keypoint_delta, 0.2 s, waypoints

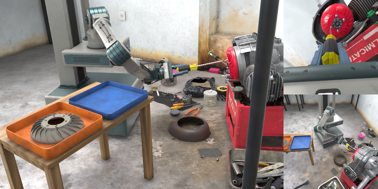R 211 585 1591, 97 -20 -12, 3 61 -80, 31. Base. Camera 952, -2 42 91, 100 6 0

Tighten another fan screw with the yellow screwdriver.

R501501499501508491500496507 B500500500
